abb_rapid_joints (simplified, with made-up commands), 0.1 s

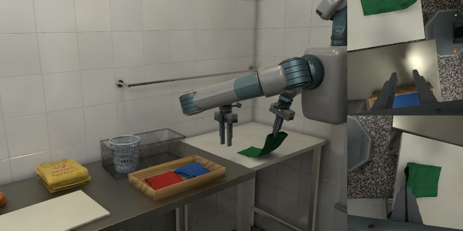R joints 73 35 -99 134 51 -89 8, 463 -118 154, 28 2 -96, 96 6 28, 2. L joints 68 36 -84 107 73 -89 -16, 549 156 134, -3 0 -100, -100 -6 3, 40. Torso joints 933. Base. Camera -767 1295 710, 83 -51 -24, -53 -85 -2
T_ROB_R: MoveAbsJ [73.0,34.9,-98.9,134.4,50.8,-89.1,8.1], v10, fine, tool0;
T_ROB_R: g_MoveTo 2.3;
T_ROB_L: MoveAbsJ [68.1,35.7,-84.1,106.9,72.7,-88.9,-16.1], v10, fine, tool0;
T_ROB_L: g_MoveTo 39.7;
Set_torso [933.4];
Set_base [0.0,0.0,0.0];

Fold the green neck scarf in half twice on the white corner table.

T_ROB_R: MoveAbsJ [76.3,34.8,-95.6,131.6,63.1,-88.4,4.3], v150, fine, tool0;
T_ROB_R: g_MoveTo 0.1;
Set_base [0.2,0.0,0.0];
